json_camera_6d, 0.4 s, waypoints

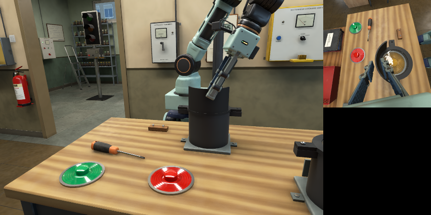R 152 -50 634, -44 85 28, 10 -26 96, 26. Camera 341, -4 -96 -28
{"arm": {"position": [0.152, -0.050, 0.634], "rotation": [-0.892, -0.451, -0.036, 0.095, -0.265, 0.960], "gripper": 0.026}}

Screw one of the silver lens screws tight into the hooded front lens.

{"arm": {"position": [0.140, -0.103, 0.639], "rotation": [-0.917, -0.302, -0.261, -0.148, -0.349, 0.925], "gripper": 0.026}}
